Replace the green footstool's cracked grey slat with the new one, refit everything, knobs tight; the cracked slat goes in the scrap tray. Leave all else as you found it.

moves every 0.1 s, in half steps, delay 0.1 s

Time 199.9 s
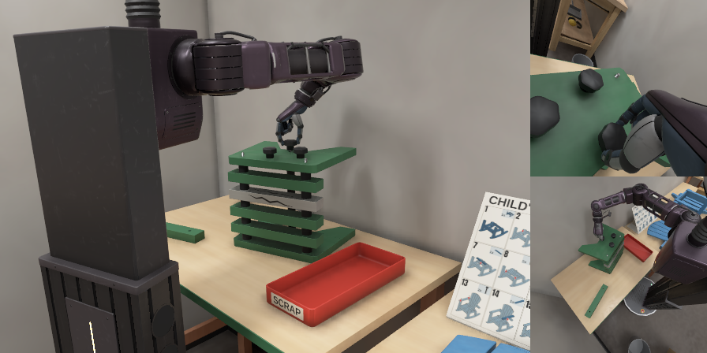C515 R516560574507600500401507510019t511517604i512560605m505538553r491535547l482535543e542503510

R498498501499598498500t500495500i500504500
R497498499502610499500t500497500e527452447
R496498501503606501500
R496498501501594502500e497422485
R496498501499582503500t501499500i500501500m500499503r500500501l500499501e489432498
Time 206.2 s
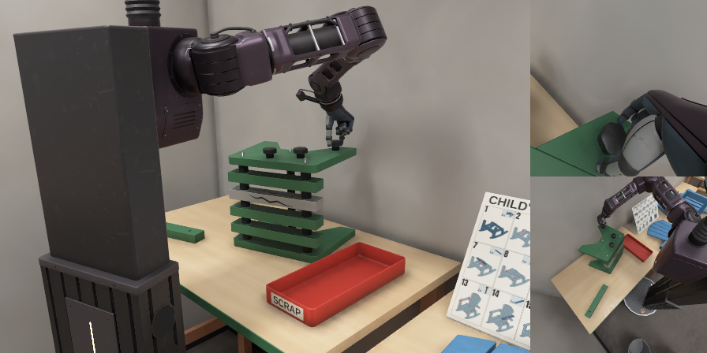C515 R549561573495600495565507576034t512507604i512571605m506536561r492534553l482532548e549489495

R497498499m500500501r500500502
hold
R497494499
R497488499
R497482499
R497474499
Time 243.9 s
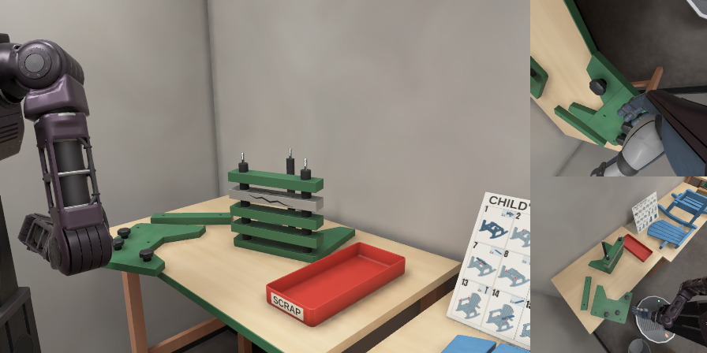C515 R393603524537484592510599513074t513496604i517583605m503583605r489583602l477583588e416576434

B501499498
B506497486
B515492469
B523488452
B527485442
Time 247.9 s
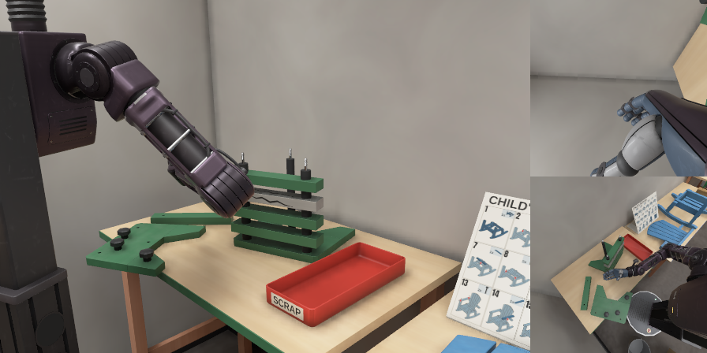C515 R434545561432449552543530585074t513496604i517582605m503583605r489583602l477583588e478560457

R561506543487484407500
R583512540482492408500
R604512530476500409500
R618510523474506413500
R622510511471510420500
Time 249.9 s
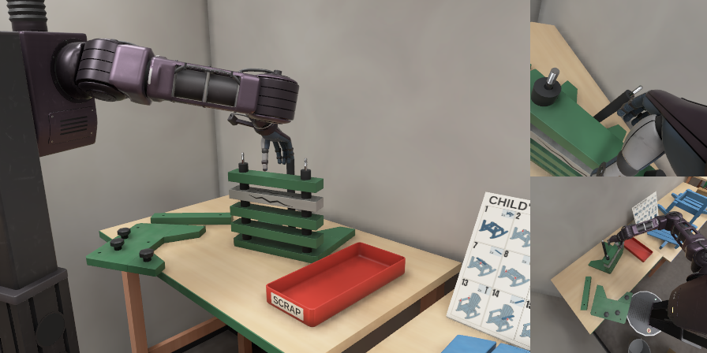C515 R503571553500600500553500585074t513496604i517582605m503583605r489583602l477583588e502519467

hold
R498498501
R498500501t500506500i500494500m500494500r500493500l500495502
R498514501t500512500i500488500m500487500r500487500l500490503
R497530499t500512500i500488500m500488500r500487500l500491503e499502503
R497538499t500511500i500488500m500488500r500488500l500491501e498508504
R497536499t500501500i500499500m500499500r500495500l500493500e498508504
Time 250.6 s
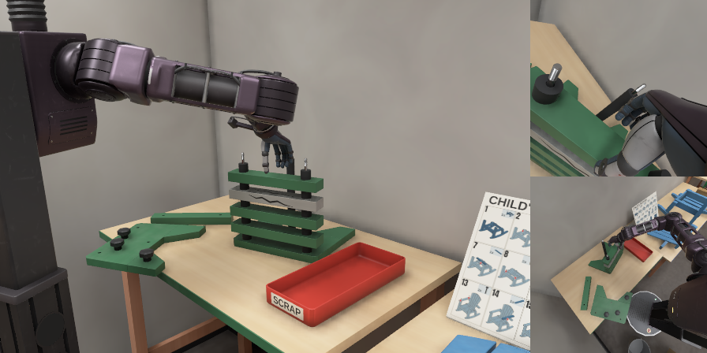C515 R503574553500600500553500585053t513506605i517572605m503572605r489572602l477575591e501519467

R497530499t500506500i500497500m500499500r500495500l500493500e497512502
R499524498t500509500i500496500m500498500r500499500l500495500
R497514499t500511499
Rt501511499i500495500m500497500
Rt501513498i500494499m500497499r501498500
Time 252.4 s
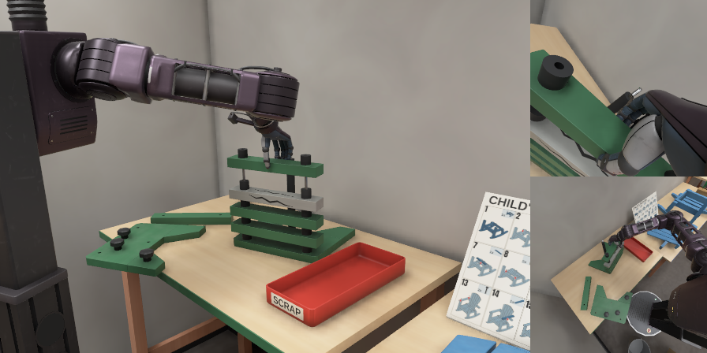C515 R503570553500600500551500586043t513511604i517567605m503567605r489567602l477565592e502518467

hold
hold
R496486501
R494476499
R496464498
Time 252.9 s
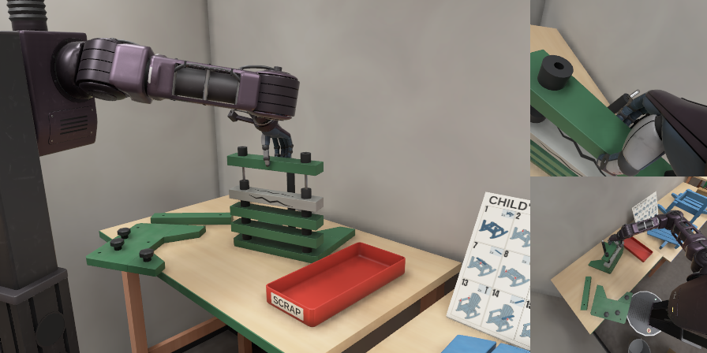C515 R503568553500600500551500586044t513511604i517567605m503567605r489567602l477565592e502517467

R497460499
R497454499
R497454499
R497470499
R497486499
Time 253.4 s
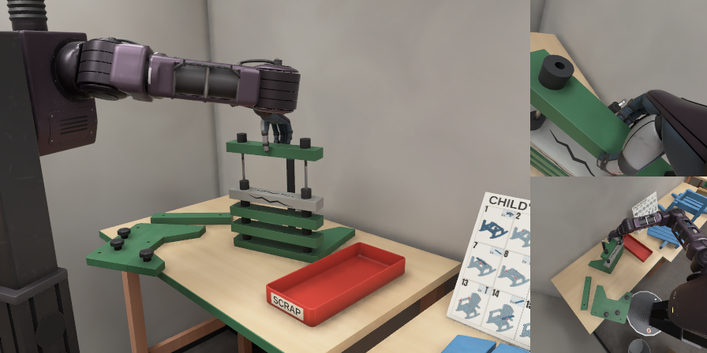C515 R503558553500600500551500586043t513511604i517567605m503567605r489567602l477565592e502514466

hold
Rt499517498i500491499m500496500r500497499l500499500
hold
hold
hold
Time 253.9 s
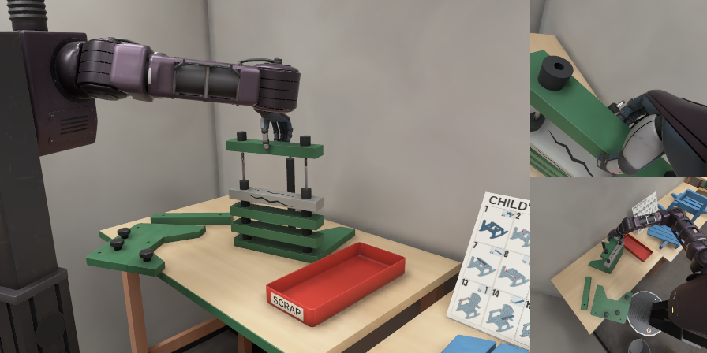C515 R503557553500600500551500586043t513511605i517567605m503567605r489567602l477565591e502514466

R496496498
R495496496
hold
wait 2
R479496508500498500500
R458492517
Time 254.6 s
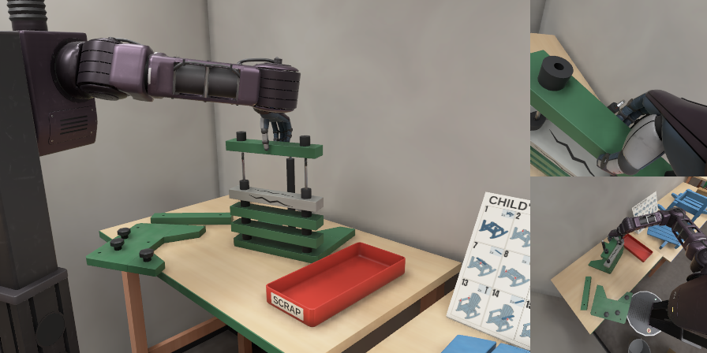C515 R502557553500600500551500586043t513511605i517567605m503567605r489567602l477565591e502514466

R439490525500496500500
R432490528500496500500e497502541
R420490531500496500500e495500549
R414488533500496500500e494490558
R404490537500494500500e490474570
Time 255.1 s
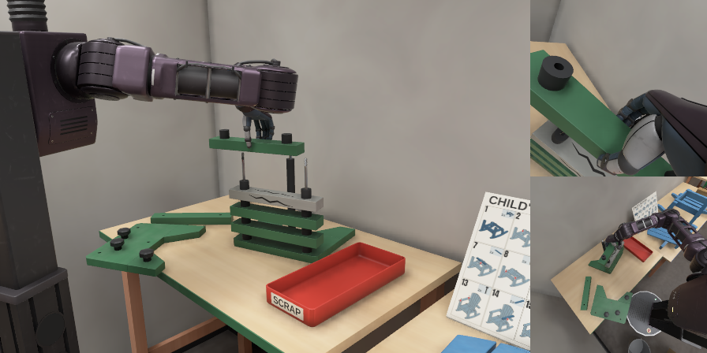C515 R488556559500600500549500587043t513511605i517567605m503567606r489567602l477565591e502515475

R396490540500492500500e486464578
R393492542500494500500e479458585
R392492544500494500500e469454592
R393494542500494500500e462458592
R393498542500494500500e453478591
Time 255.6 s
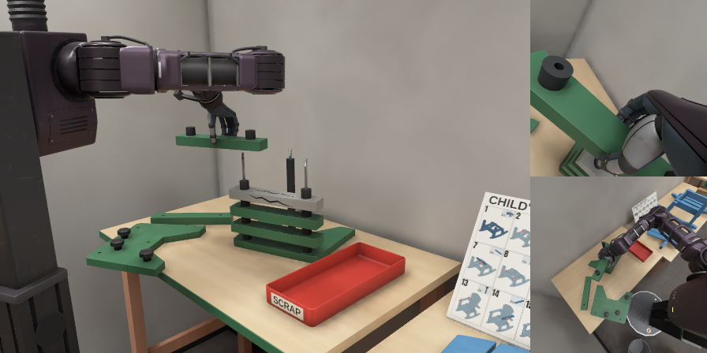C515 R463555569500600500544500590043t513511605i517567605m503567606r489567602l477565591e497506496

R395508541500494500500t498517497m501495499l501498500
R396522540500492500500
R406544536500492500500
R415562532501492502500
R429580525501494502500e449550543
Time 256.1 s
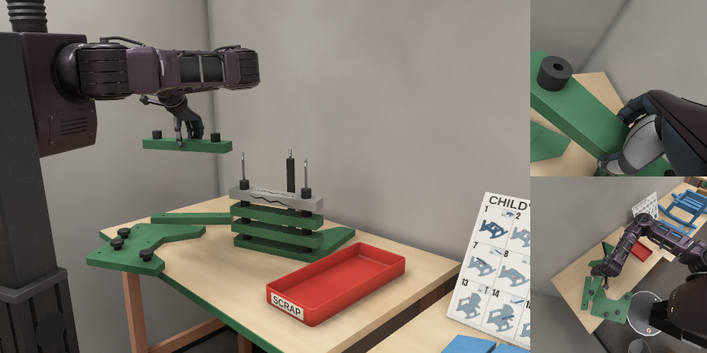C515 R437559580500600499538501592043t512511605i517567605m504567605r489567602l478564591e483507517

R442592521500494500500e451554534
R449600518502494499500e451560527
R451602517502492499500t500517497e452564521
R453600516501492502500e449560518
R453598516501494502500
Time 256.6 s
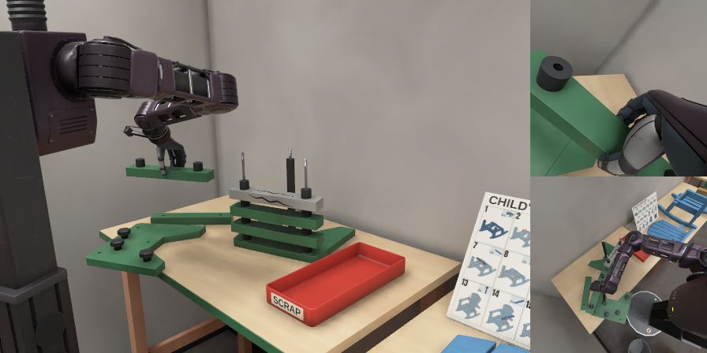C515 R422583586500600499533501594043t512511605i518567605m504567605r489567602l478564591e469521526

R455598516500494500500
R459594514502494499500
R463582513502496499500t501517497l499500500
R466576511500496500500e443544503
R472566509500496500500e448534502
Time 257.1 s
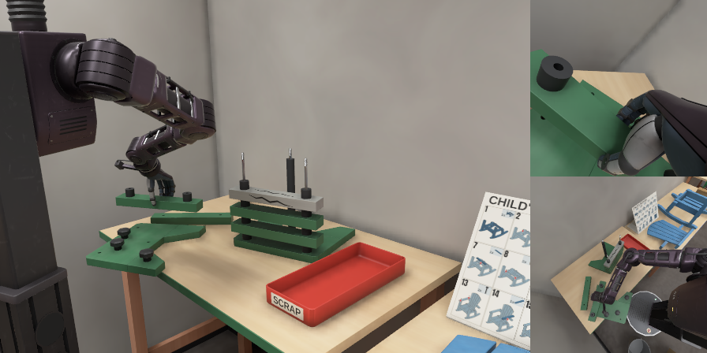C515 R411607590500600499528501596043t512511604i518567605m504567605r489567602l478564591e454537528

R479558508e454540493
R485548503502498499500e464544483
R493540500e472542481
R497530499e480530485
R499522498e488522489
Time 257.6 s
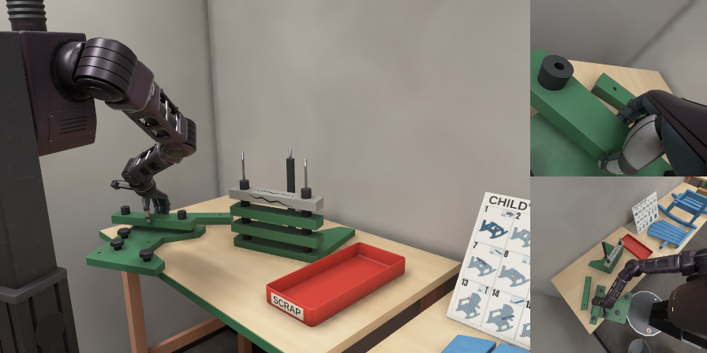C515 R406622592500600499526501597043t513511604i518567605m504567605r489567602l477564591e443547526

R499510498
hold
hold
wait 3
R500498500
hold
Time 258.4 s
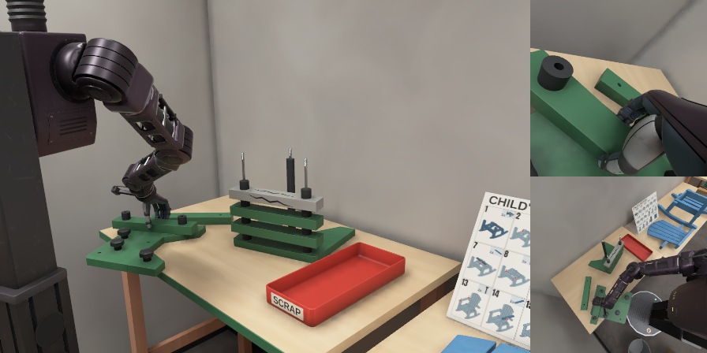C515 R406625592500600500526500597043t513511604i518567605m504567605r489567602l477564591e442550524

hold
hold
Rt500509499i500496499m500497499r500498500
R499496498t501500500i500499500m500499500r500499500e503506493
R499494498t500498500i500502500m500502500r500502500l500502500e503508491
R499488498t500496500i500504500m500505500r500505500l500505500e506506491
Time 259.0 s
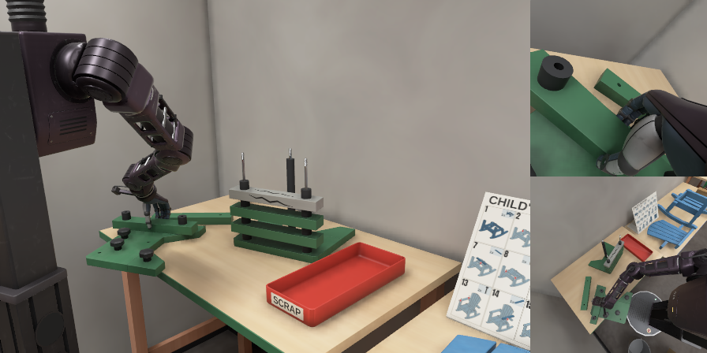C515 R407625592500600500526500597046t513509605i518567605m504567605r489567602l477564591e442550524

R499464498t499491500i500511500m500511500r500511500l500512500e520492498
R499436498t499486499i500514500m500514500r500513500l500517497e536476507
R500408500t500490500r500511500e545462512
R500392500t500495500l500506497e545446520
R499384498e542438522
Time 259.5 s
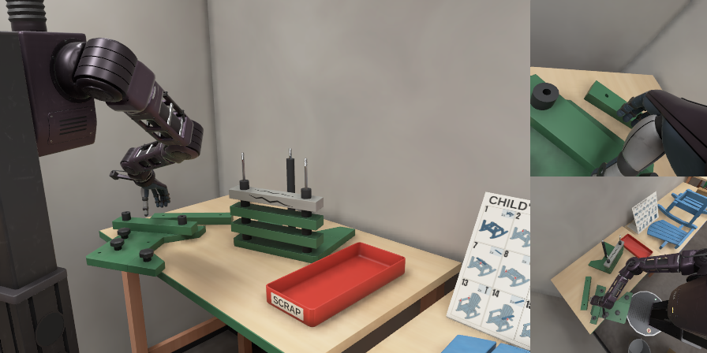C515 R407610592500600500526500597074t513496604i518582605m504582606r489582602l477582589e448547525

R497380499m499500500e536436521
R497376499l499502499e533420526
R497376499e528390534
R499380498e521372534
R499386498e511370526
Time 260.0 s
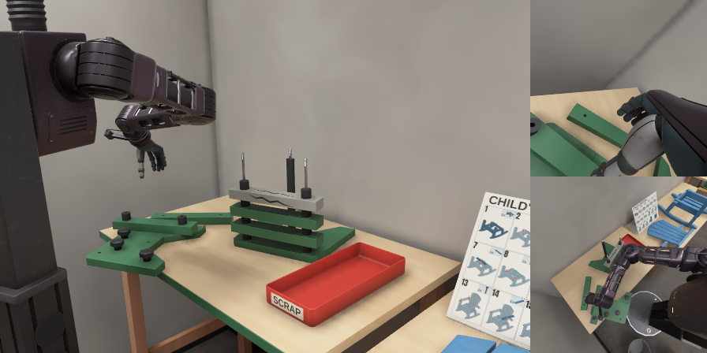C515 R407579592500600500526500597075t513496605i518583605m503583605r489583602l477580590e457527531

R497398499e507378514
R497414499e500394507
R499448498e497438502
Re502476499
hold
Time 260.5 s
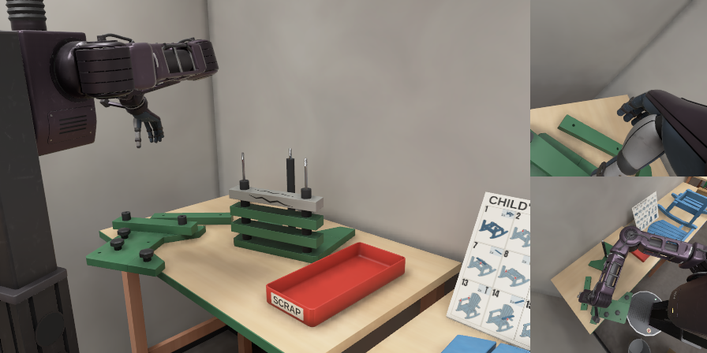C515 R407559592500600500526500597075t513496605i518583605m503583606r489583602l477581589e458500535

hold
hold
hold
B500499499
B503494491
B508483477
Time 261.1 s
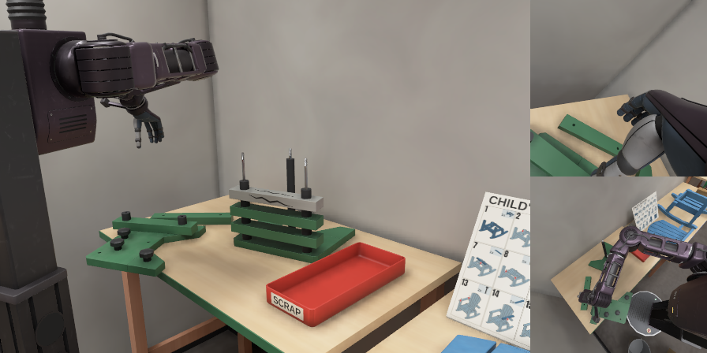C515 R407559592500600500526500597075t513496605i518583605m503583606r489583602l477581589e458500535

B514470461
B518459446
B521451436
B523447431
B523446430
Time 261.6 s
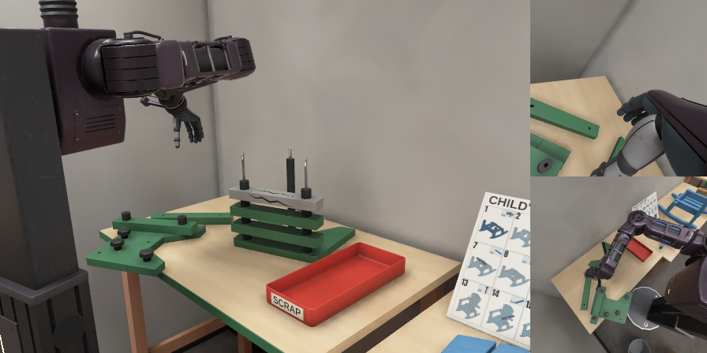C515 R444560586500600500541500591075t513496605i518583605m503583606r489583602l477581589e486500521

B522449432
B519456441
B515465453
B510477468
B505489485
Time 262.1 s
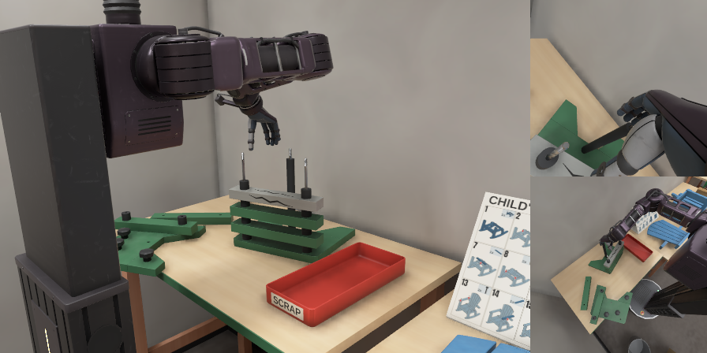C515 R498560565499600500560500580075t513496605i518583605m503583605r489583602l477581589e523500493

hold
hold
hold
hold
hold
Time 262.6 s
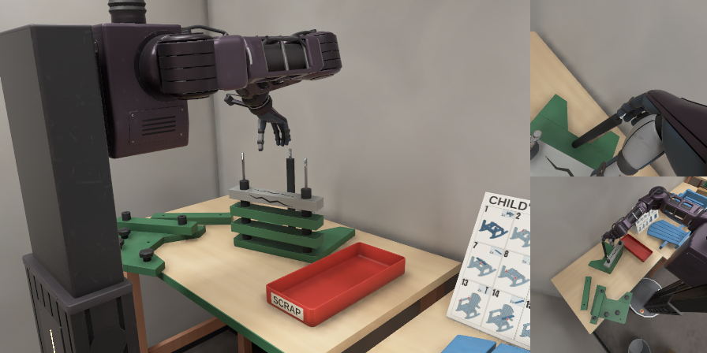C515 R501559563500600500562500578075t513496605i518583605m503583606r489583602l477581589e526500490

hold
hold
hold
R497532485500494500500e505500494
R498566470500490500500e512514489
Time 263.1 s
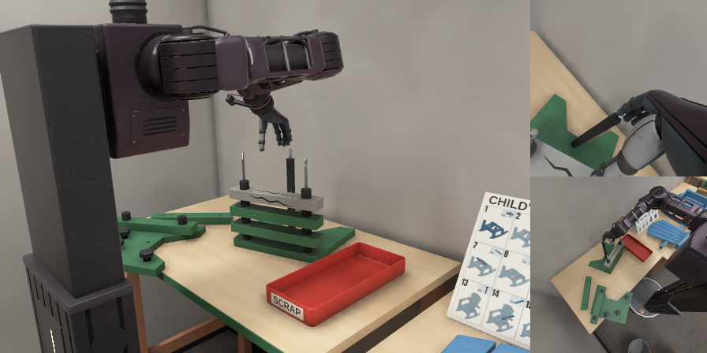C515 R502559562500600500562500578075t513496605i518583605m503583606r489583602l477581589e527500490

R499588460500488500500
R497588461500488500500
R497580468500488500500
R498564480
R498538490502496499500
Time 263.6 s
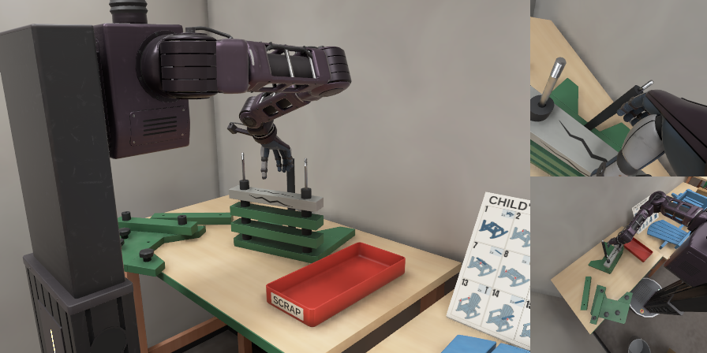C515 R502579554500600500554500584075t513496605i518583605m503583606r489583602l477581589e530509485

hold
hold
hold
hold
R498516501t500506500i500494500m500495500r500494500l500494502
R498530501t500512500i500487500m500489500r500488500l500488502
